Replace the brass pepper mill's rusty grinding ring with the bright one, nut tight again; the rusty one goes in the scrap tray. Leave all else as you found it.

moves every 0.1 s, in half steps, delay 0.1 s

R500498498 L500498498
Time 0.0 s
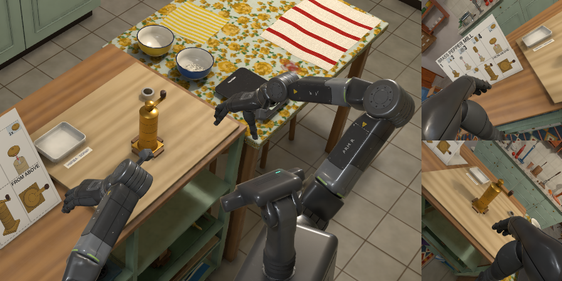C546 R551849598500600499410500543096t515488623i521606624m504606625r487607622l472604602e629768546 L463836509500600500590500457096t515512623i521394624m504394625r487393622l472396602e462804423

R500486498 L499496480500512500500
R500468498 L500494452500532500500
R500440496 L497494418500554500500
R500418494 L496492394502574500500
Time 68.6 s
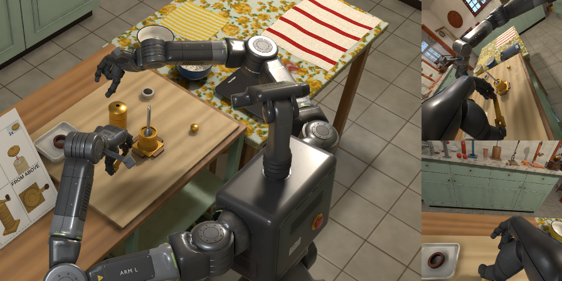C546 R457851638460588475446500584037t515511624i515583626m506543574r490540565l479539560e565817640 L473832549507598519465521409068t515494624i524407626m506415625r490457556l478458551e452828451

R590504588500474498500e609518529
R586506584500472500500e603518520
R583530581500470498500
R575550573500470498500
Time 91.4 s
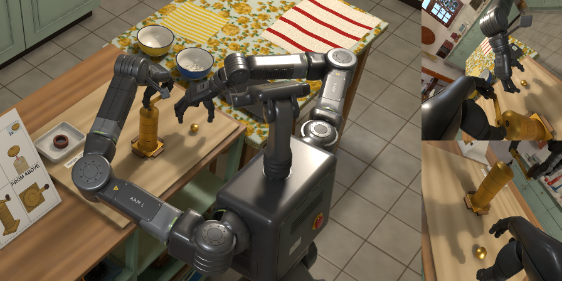C546 R524875633500600500400500496073t515502625i524591626m506591626r490540566l478539559e623825644 L493840617494599516439509421068t516494624i524407625m506415625r490457556l478458551e459822521

L498510502
L500512500
L500510498
L498514500
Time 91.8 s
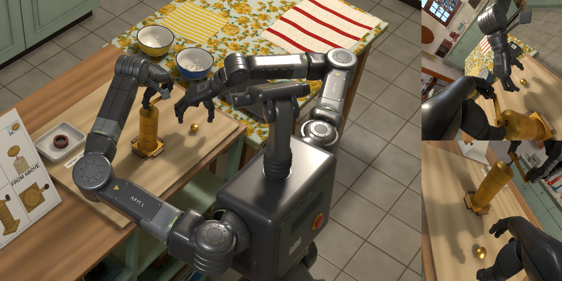C546 R524875633500600500400500496073t515502625i524591626m506591626r490540566l478539559e623825644 L493842617493599515439508421068t515494624i524407625m506415625r490457556l478458551e460823521

L496502500t503484500i497511501m502503500
hold
hold
Li496513501
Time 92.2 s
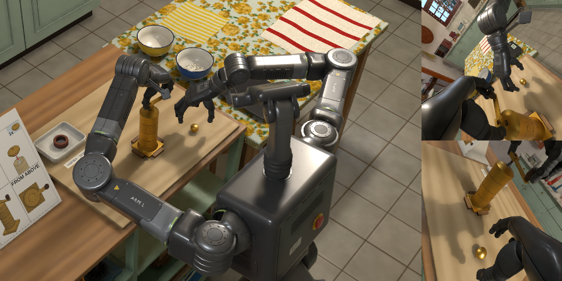C546 R524875633500600500400500496073t515502625i524591626m506591626r490540566l478539559e623825644 L493842617493599515439507421068t515494624i525406625m506415625r490457556l478458551e460823522

hold
hold
L496500498
L496494498498498500500
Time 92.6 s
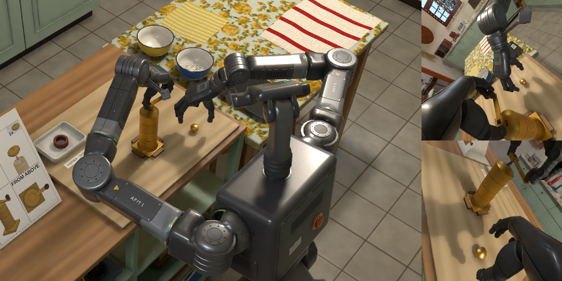C546 R524875633500600500400500496073t515502625i524591626m506591626r490540566l478539559e623825644 L493842617493599515439508421068t516493625i524406625m506415625r490457556l478458551e460823521

L496488498
L496490498
hold
hold
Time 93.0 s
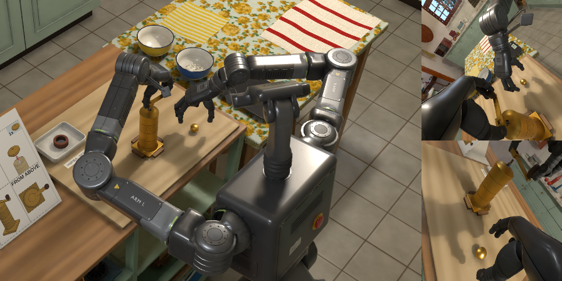C546 R524875633500600500400500496073t515502625i524591626m506591626r490540566l478539559e623825644 L493840617493599514440507420068t517494625i524406625m506415625r490457556l478458551e460822522

hold
L496504500500500498500t500485499i497513501
L496506502502500498500
L496508502502500498500
L498510502
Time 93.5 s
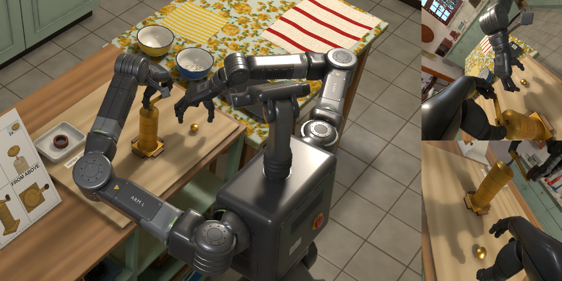C546 R524875633500600500400500496073t515502625i524591626m506591626r490540566l478539559e623825644 L493841617493599514440507420068t517494625i525406625m506415625r490457556l478458551e460822522

L498512500
L498512500
L498512498
L498510498
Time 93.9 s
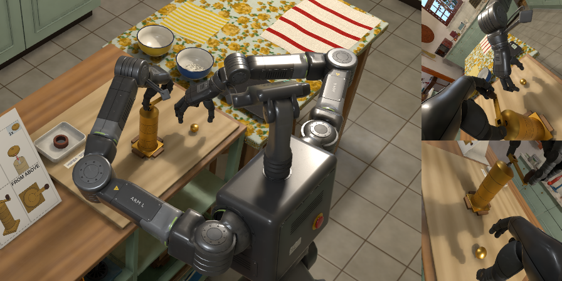C546 R524875633500600500400500496073t515502625i524591626m506591626r490540566l478539559e623825644 L493843617494599515440508421068t516494624i525406626m506415625r490457556l478458551e460824521

L498508500
L498508500
L496506500502500492500
L492504498503500482500
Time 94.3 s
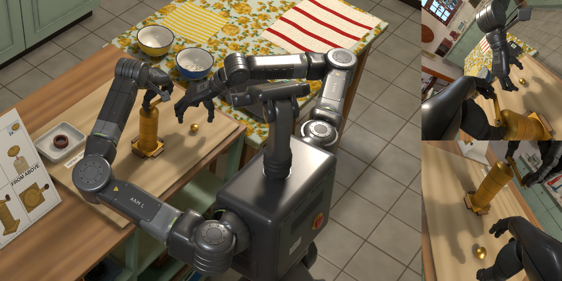C546 R524875633500600500400500496073t515502625i524591626m506591626r490540566l478539559e623825644 L493844617494599515440508421068t515494624i525406626m506415625r490457556l478458551e459824521

L488506499501498478500
L486508501497498478500
L498502500500500502500
L502502500502500508500i496512501
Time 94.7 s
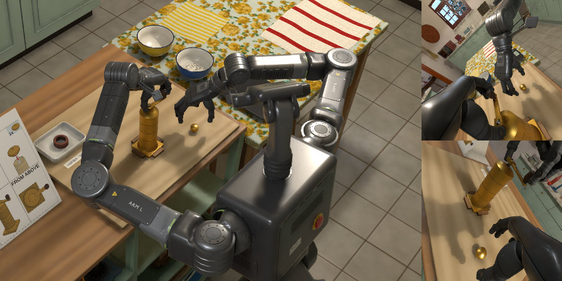C546 R524875633500600500400500496073t515502625i524591626m506591626r490540566l478539559e623825644 L493844617507599515442516420068t515494624i525406626m506415625r490457556l478458551e459828520

L500502498i496513501
hold
hold
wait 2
L498502500500500504500t503485500
